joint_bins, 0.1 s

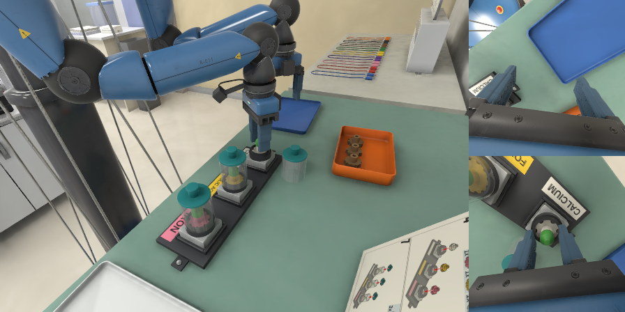R joints -44 17 80 0 -97 2, 411 108 76, 0 0 -100, -67 75 1, 38. L joints 14 -1 109 0 -108 -64, 411 299 111, 0 0 -100, 77 64 0, 94. Torso joints 831. Base. Camera 574 -387 403, -35 74 -58, 92 39 -7

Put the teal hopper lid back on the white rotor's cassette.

128 128 131 128 125 128 103 128 128 128 128 128 128 255 128 128 128 128
